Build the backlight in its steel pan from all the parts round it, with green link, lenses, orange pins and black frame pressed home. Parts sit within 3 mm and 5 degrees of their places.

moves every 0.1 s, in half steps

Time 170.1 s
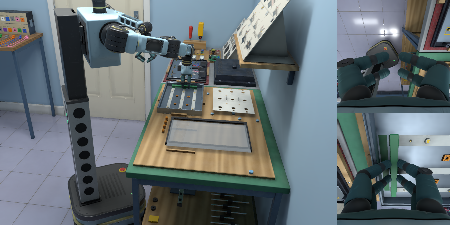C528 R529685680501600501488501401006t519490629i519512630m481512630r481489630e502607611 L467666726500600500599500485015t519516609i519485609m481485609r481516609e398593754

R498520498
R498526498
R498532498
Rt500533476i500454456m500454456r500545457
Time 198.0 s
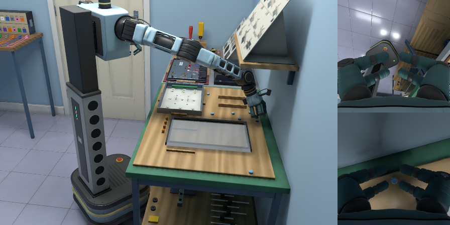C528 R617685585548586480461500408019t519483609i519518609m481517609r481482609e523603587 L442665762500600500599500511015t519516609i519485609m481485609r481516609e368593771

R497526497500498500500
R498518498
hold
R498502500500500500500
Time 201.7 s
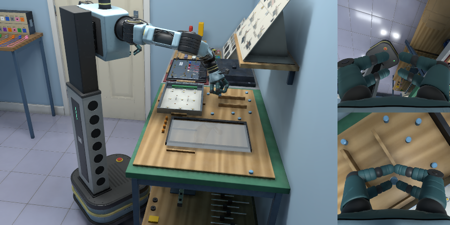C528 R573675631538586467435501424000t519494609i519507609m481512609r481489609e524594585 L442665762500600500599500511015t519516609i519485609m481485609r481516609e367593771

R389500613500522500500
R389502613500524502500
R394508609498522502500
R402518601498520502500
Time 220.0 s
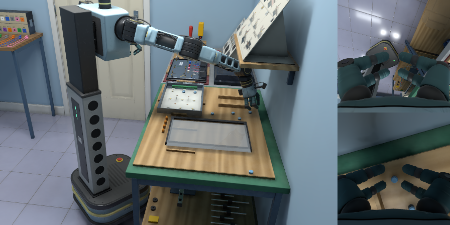C528 R614684606538591484462500408025t519480609i519521609m481521609r481479609e525603594 L442665762500600500599500511015t519516609i519485609m481485609r481516609e367593771

R497526497r500505500
R498526498t500503499i500496498m500496498r500504498
R496518499t500501500i500499500m500499500r500501500
hold
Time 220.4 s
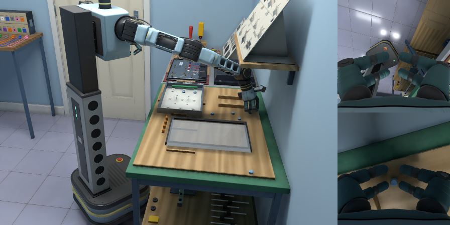C528 R614689606537591485462500408018t519483609i519517608m481517608r481483608e525605597 L442665762500600500599500511015t519516609i519485609m481485609r481516609e367593771

Rt500499501
hold
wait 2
R498502500t500505499i500495500m500495500r500505500
R498504500
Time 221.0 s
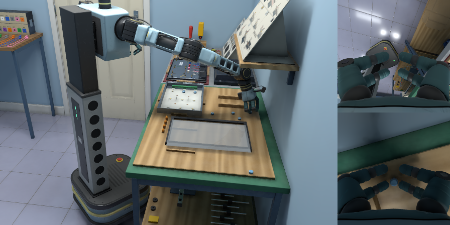C528 R614689606538591485462500408015t519484609i519516609m481516609r481484609e525606597 L442665762500600500599500511015t519516609i519485609m481485609r481516609e367593771

Rt500505500i500495500r500505500
Rt500505500i500495500m500495500r500505500
Rt500505500i500495500m500495500r500505500
Rt500505500i500495500m500501500r500499500
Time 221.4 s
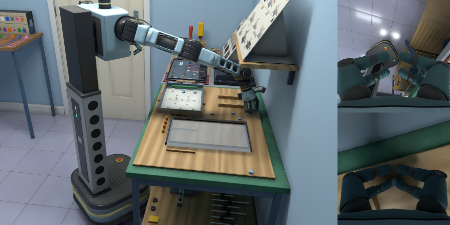C528 R614689606538591485462500408003t519491609i519510609m481512609r481488610e525606598 L442665762500600500599500511015t519516609i519485609m481485609r481516609e367593771

Rt500505500i500495500m500501500r500499500
Rt500505500i500495500
Rt500500499i500499499m500497499r500503499
Ri500499498m500496498r500504498
hold
Rt500501499i500498498m500496498r500504498
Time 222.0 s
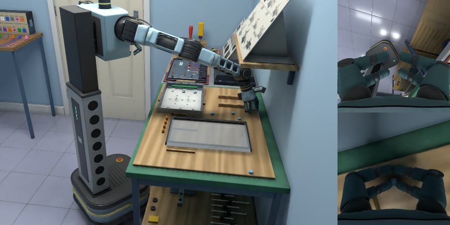C528 R614689606538591485462500408000t519493608i519507608m481512609r481489609e525606598 L442665762500600500599500511015t519516609i519485609m481485609r481516609e367593771

R498496500i500498498m500496498r500504498
R498492500
R498488500t500501500i500500499m500498499r500502499
R496480499t500500499
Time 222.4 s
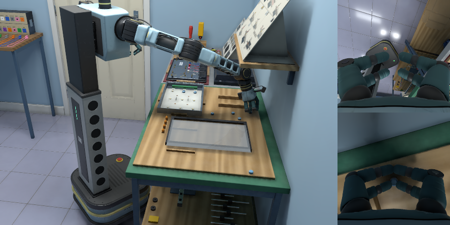C528 R614689606538591485462500408000t519493608i519507608m481512609r481489609e525606597 L442665762500600500599500511015t519516609i519485609m481485609r481516609e367593771

R492458500t500500499
R484436507500502500500t500500499i500499500
R453430526500504500500t500502499i500497498m500495497r500505497
R418440547500506500500t500503498i500494496m500493495r500507495
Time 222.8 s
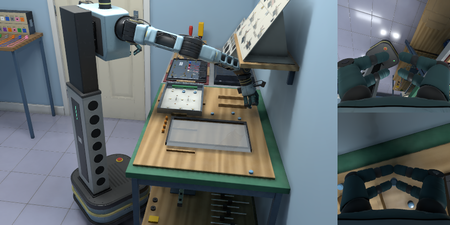C528 R611680607538591484461500408000t519493607i519507608m481512609r481489609e525600590 L442665762500600500599500511015t519516609i519485609m481485609r481516609e367593771

R387462565500508500500t500504498m500492495r500508495
R373482574500510500500t500501500i500499500m500496498r500503498
R368494579502510502500t500499501i500501501m500498499r500502499
R365500581502510502500e493488484
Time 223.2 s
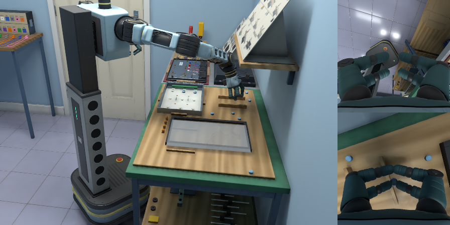C528 R592676618538591482456500410000t519493608i519507608m481511609r481489609e521595579 L442665762500600500599500511015t519516609i519485609m481485609r481516609e367593771

R365500581502510502500
R364500578500510502500
R364500578500510502500t500502499i500497498m500495497r500505497
R364500578500510502500t500504498i500494496m500492495r500508495
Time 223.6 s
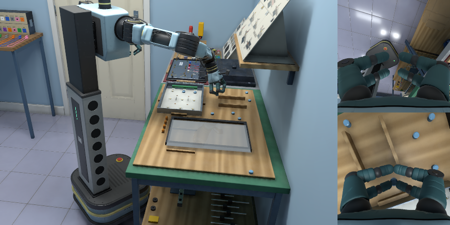C528 R570675632537591480452501413000t519493608i519507608m481511609r481489609e521594579 L442665762500600500599500511015t519516609i519485609m481485609r481516609e368593771

R366500579502510502500t500504497
R365500581502510502500t500501500i500499500m500496498r500503498
R365500581502510502500t500499500i500501500m500498498r500502498
R365502581500510502500e527518580
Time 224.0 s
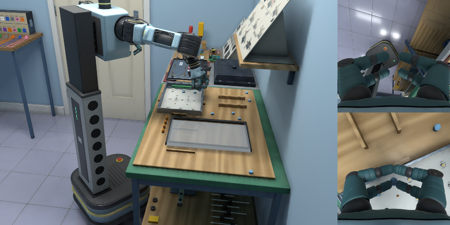C528 R547675645535591479447501415000t519493608i519506608m481511609r481489609e524596586 L442665762500600500599500511015t519516609i519485609m481485609r481516609e368593771

R363502580500510502500e526520594
R366502579500510502500t500501499i500498499m500497498r500503498e522524605
R370508576500510502500t500503498i500495497m500494496r500506496e514530610
R380516570500510502500t500504498i500494496m500492495r500508495
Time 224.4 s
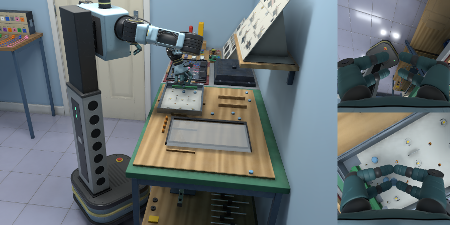C528 R525676658534591477442501419000t519493608i519506608m481511609r481489609e528600602 L442666762500600500599500511015t519516609i519485609m481485609r481516609e368593771

R409536551t500502498i500497497m500494496r500506496
R442548532t500500501i500501501m500498499r500502499
R473542512
Rt500499501
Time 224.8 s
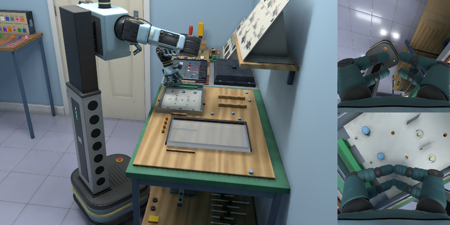C528 R513682665533591475439500420000t519493608i519507608m481511609r481489609e527606614 L441666762500600500599500511015t519516609i519485609m481485609r481516609e368593771

hold
R498500498t500501499i500498498m500497498r500503498
Rt500503497i500495496m500494496r500506496
Rt500504497i500494495m500492495r500508495
R498502498t500502498i500497497m500494496r500506496
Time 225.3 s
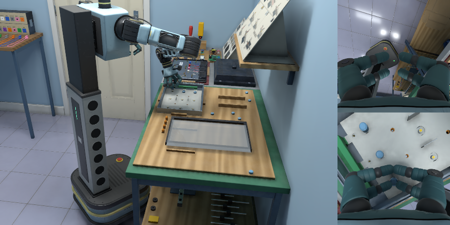C528 R513683665533591475439500420000t519494607i519506607m481511609r481489609e527607615 L441666762500600500599500511015t519516609i519485609m481485609r481516609e368593771

R499506496t500500501i500501501m500498499r500502499
R499510496i500501501
R499512496
R500510498
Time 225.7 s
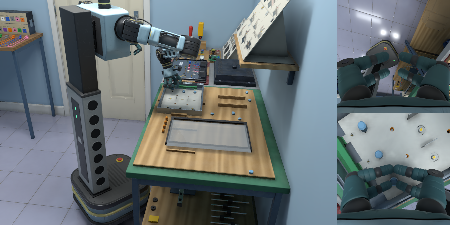C528 R513685665532591475439500420000t519493609i519507608m481511609r481489609e526607614 L442666762500600500599500511015t519516609i519485609m481485609r481516609e368593771

R500510498t500501499i500498499m500497498r500503498
R500508498t500503498i500495497m500494496r500506496
R498506498t500504497i500494496m500492495r500508495
R498504498t500501499i500499499m500496498r500504498
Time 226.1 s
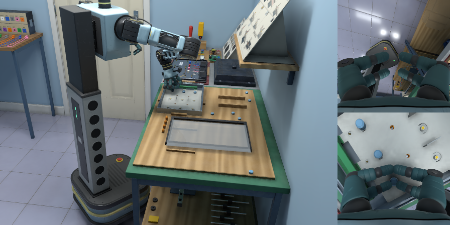C528 R513686665532591475439500420000t519494608i519506608m481511609r481489609e526608615 L442666762500600500599500511015t519516609i519485609m481485609r481516609e368593771

Rt500499500i500501500m500498499r500502499
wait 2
Rt500501499i500498499m500497498r500503498
Rt500503498i500495497m500494496r500506496
R498502498t500505496i500492494m500490493r500510493
R498510498t500505496m500490492r500510492
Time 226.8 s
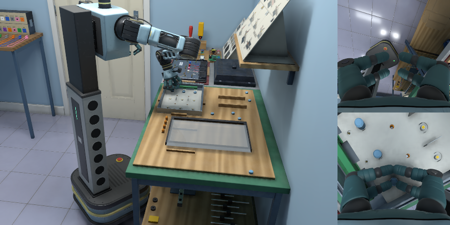C528 R513687665533591475439500420000t519494607i519505607m481511609r481489609e526608615 L441666762500600500599500511015t519516609i519485609m481485609r481516609e368593771

R498518498t500502499i500498498m500494496r500506496
R500526498t500499501i500502501m500498499r500502499
R500528498t500498501m500498499
R500526498
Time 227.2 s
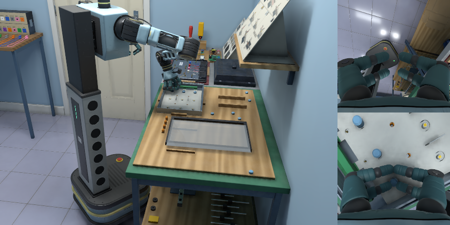C528 R513688665532592476439501420000t519492608i519507608m481512606r481488606e526609615 L441665762500600500599500511015t519516609i519485609m481485609r481516609e368593771

R501522496
R501508496t500502499i500498499m500496501r500504501
R502500500500500500500t500502499r500504501
Ri500499499r500503501
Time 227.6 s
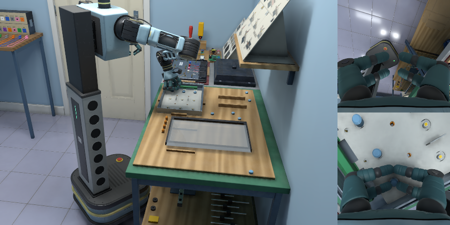C528 R513688665531592477440500420000t519493608i519507608m481512607r481489607e526609614 L442666762500600500599500511015t519516609i519485609m481485609r481516609e368593771

Rt500498501i500502501m500498502r500502502
R500504498t500496501i500504501m500498502r500500502
Rm500499502
Rt500495501i500506501m500502502r500497502
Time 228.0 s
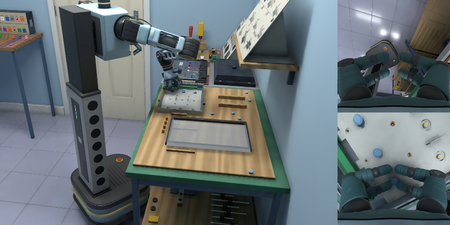C528 R513688666531592477440501420004t519489609i519510608m481512608r481489608e526609614 L441665762500600500599500511015t519516609i519485609m481485609r481516609e368593771

Rt500488501i500513501m500512502r500487502
Rt500489500m500514501r500485501 L500500498
Rm500514501r500486500
Rr500489501
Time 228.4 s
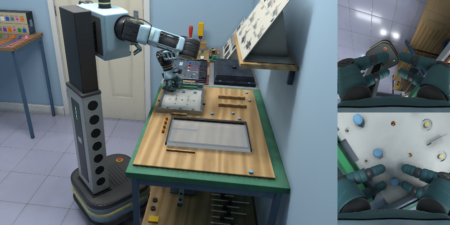C528 R513688666531592477440500420027t519478609i519521609m481523608r481477608e526609614 L442666762500600500599500511015t519516609i519485609m481485609r481516609e368593771

Rr500492501
Rm500504502
R501500496r500495501
R501494496
R498472498m500503502
R498446498r500499501
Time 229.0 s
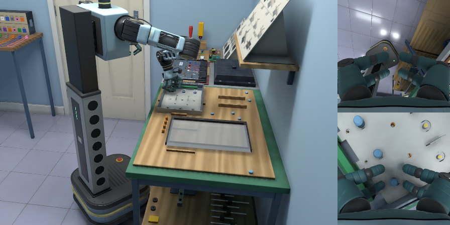C528 R513687665532592476440500420028t519478609i519522609m481525610r481475609e526608614 L442666762500600500599500511015t519516609i519485609m481485609r481516609e368593771

R498444498m500499500r500501500
Rm500497499r500502500
hold
hold
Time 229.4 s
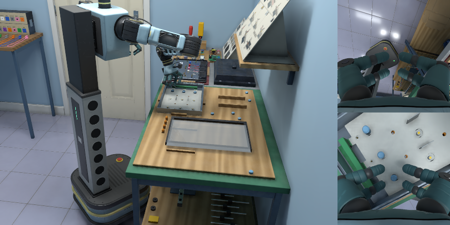C528 R513680665532592477440501420028t519478609i519522609m481524609r481476609e527605613 L441666762500600500599500511015t519516609i519485609m481485609r481516609e368593771

Rr500501500
hold
B498498500
B492492500
R498498498 B483483500
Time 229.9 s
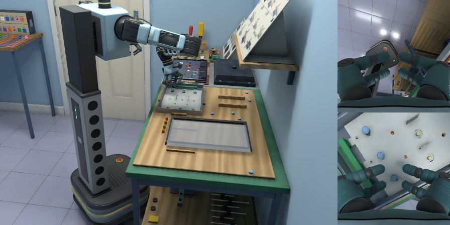C528 R513680664532592476440500420028t519478609i519522609m481523609r481477609e527605611 L441666761500600500599500511015t519516609i519485609m481485609r481516609e367593769

B472472500
B463463501
B458458501
B456456501
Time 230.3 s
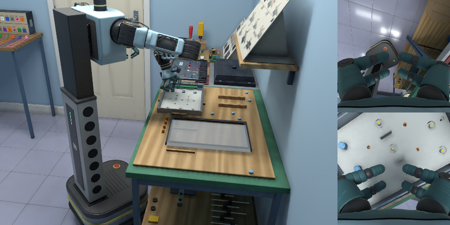C528 R510680644532592477440501420028t519478609i519522609m481523609r481477609e524605592 L438665741500600500599500511015t519516609i519485609m481485609r481516609e364593750

B456456501
B459459501
B466466501
B475475500
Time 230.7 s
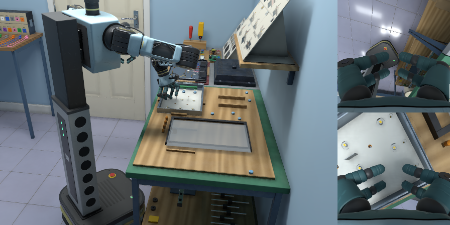C528 R507680621532592477440501420028t519478609i519522609m481523609r481477609e521605569 L435665717500600500599500511015t519516609i519485609m481485609r481516609e361593726

B485485500
hold
hold
hold
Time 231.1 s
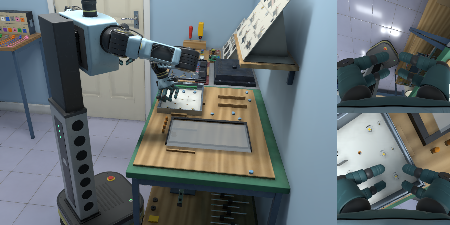C528 R506680616532592477440501420028t519478609i519522609m481523609r481477609e520605564 L434666712500600500599500511015t519516609i519485609m481485609r481516609e360593721

hold
hold
hold
hold
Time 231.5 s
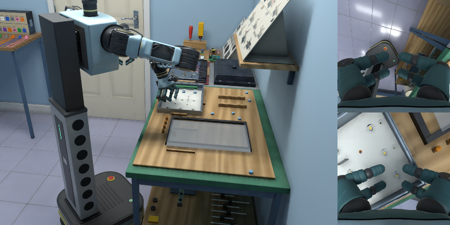C528 R506680616532592477440501420028t519478609i519522609m481523609r481477609e520605564 L434665712500600500599500511015t519516609i519485609m481485609r481516609e360593721

hold
hold
hold
hold
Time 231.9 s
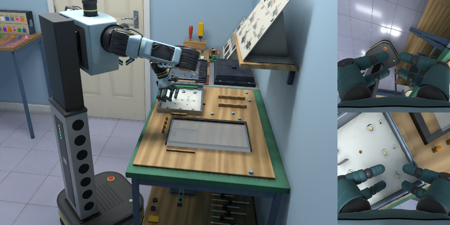C528 R506680616532592477440500420028t519478609i519522609m481523609r481477609e520605564 L434666712500600500599500511015t519516609i519485609m481485609r481516609e360593721

R524490493500496502500t500503500i500496500m500497500r500504500
R552482489502492502500t500505500i500495500m500495500r500505500
R592482484501484504500t500504500r500505500
R619490479503480507500t500503499i500495498m500495498r500504498
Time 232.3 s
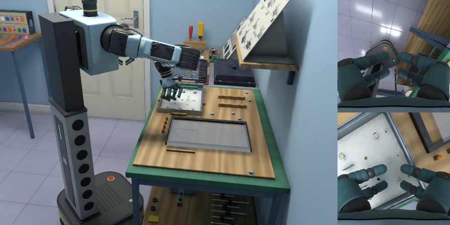C528 R513678615531592478443500418020t519482609i519518609m481519609r481481609e521603559 L434666712500600500599500511015t519516609i519485609m481485609r481516609e360593721

R639496476503476507500t500501500i500499500m500499500r500501500
R647498473503476507500m500499500
R650498472503474505500
R652500472503474505500i500501500
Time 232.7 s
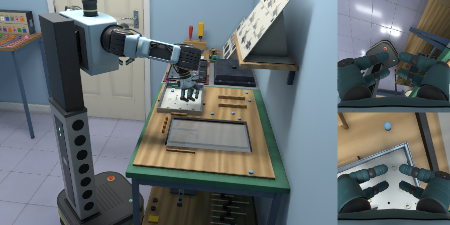C528 R537678612529594483455498411018t519483609i519517609m481517609r481482609e520599549 L434666712500600500599500511015t519516609i519485609m481485609r481516609e360593721

R650500472503474505500
R651500474503474505500
R651498474503474503500
R651500474503472503500
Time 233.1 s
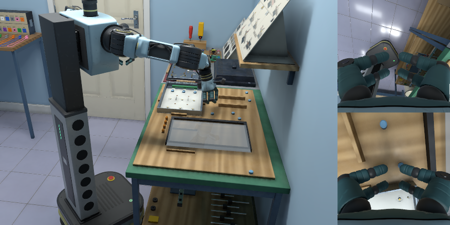C528 R562678608528595489469498405019t519483609i519518609m481517609r481482609e520598548 L434666712500600500599500511015t519516609i519485609m481485609r481516609e360593721

R647502473504472501500
R639508476504474501500
R611524480504480501500
R579538487502486498500
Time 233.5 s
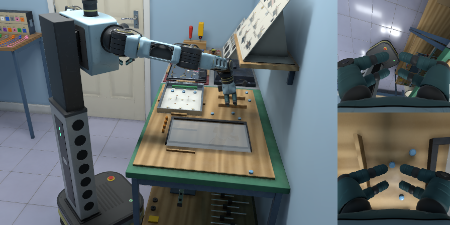C528 R586680604526596495483499401019t519483609i519518609m481517609r481482609e521600555 L434666712500600500599500511015t519516609i519485609m481485609r481516609e360593721

R541536493
hold
hold
R498500500
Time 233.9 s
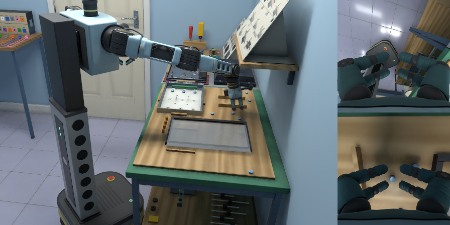C528 R592684603527596496486500401019t519483609i519518609m481517609r481482609e521603560 L434666712500600500599500511015t519516609i519485609m481485609r481516609e360593721

hold
hold
R498510502
R495520503
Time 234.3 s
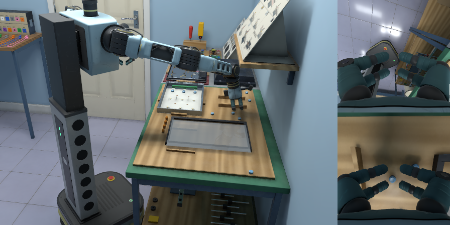C528 R592685603528596496486500401019t519483609i519518609m481517609r481482609e521604560 L434666712500600500599500511015t519516609i519485609m481485609r481516609e360593721

R495526505
R495528505502500500500
hold
hold
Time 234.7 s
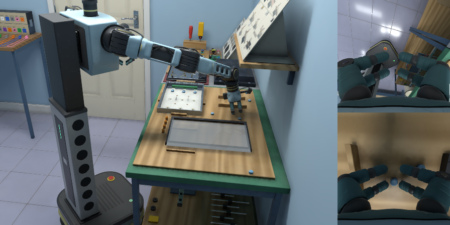C528 R591689604527596497486501401019t519483609i519518609m481517609r481482609e520606563 L434666712500600500599500511015t519516609i519485609m481485609r481516609e360593721

hold
hold
R498502498t500505500i500495500m500495500r500505500
R498504500
R498504500t500505500i500495500r500505500
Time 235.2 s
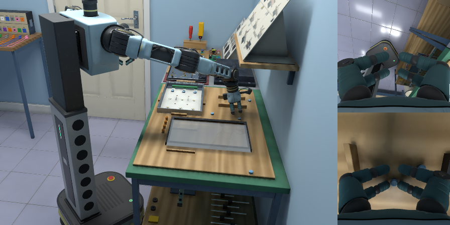C528 R591690604527596497487501401011t519487609i519514609m481514609r481486609e520607563 L434666712500600500599500511015t519516609i519485609m481485609r481516609e360593721

Rt500505500i500495500m500495500r500505500
Rt500505500i500495500m500496500r500505500
Rt500505500i500495500m500501500r500500499
Rt500505500i500495500r500499500
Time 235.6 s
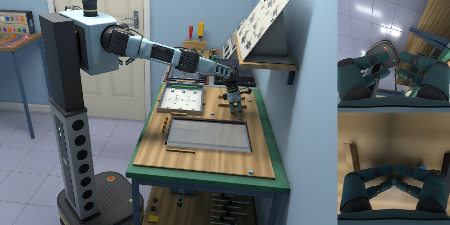C528 R591690604527596497487501401000t519492609i519509609m481512609r481488609e520607563 L434666712500600500599500511015t519516609i519485609m481485609r481516609e360593721

Rt500504500i500495500
Rt500500499i500499499m500498499r500502499
Rt500500499i500499498m500496499r500504499
hold
Rt500502499i500497498m500495499r500505498
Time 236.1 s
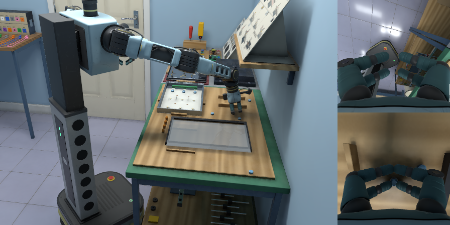C528 R591690604527596497487501401000t519493609i519507608m481512609r481489609e520607563 L434666712500600500599500511015t519516609i519485609m481485609r481516609e360593721

R498496498t500501499i500498499m500497499r500503499
R498494498
R498488498
R496480499
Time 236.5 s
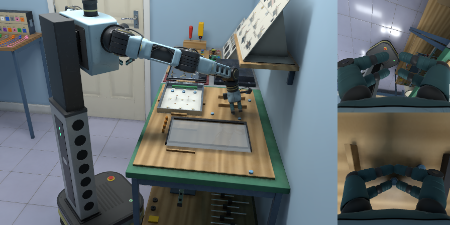C528 R591689604527596497486501401000t519494608i519507608m481512609r481489609e520606563 L434666712500600500599500511015t519516609i519485609m481485609r481516609e360593721

R492456500500498500500
R479434503500492502500
R441430509500480502500e505448433
R398442516499468504500r500503498e498452416
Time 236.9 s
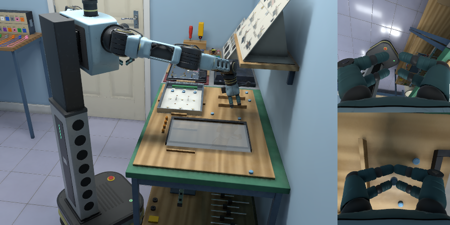C528 R586679606527596498493500400000t519494608i519507608m481512609r481489609e521601556 L434666712500600500599500511015t519516609i519485609m481485609r481516609e360593721

R362466522499456504500e492464416
R344484527501450504500
R340494530501448504500
R336500529501448504500
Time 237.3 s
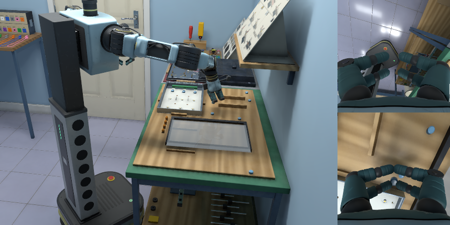C528 R561676610526596506521500402000t519494608i519507608m481512609r481489609e519596542 L434666712500600500599500511015t519516609i519485609m481485609r481516609e360592721

R336500529500448502500
R338502529502448502500
R342506528502448500500
R353516527502452500500
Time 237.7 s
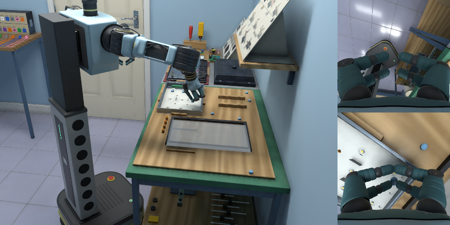C528 R535677615524596514549500413000t519494608i519507608m481512609r481489609e517596536 L434666712500600500599500511015t519516609i519485609m481485609r481516609e360592721

R385536519502462500500
R425550514502476500500e506518520
R462544506
hold
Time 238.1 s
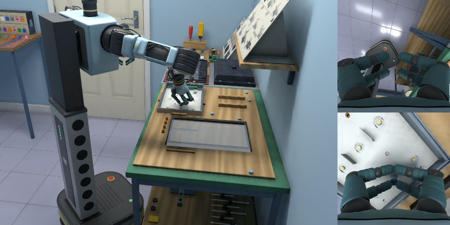C528 R522684618522596517560501420000t519494608i519507608m481512609r481489609e517599539 L434666712500600500599500511015t519516609i519485609m481485609r481516609e360593721

hold
hold
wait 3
R500504500
R498506498
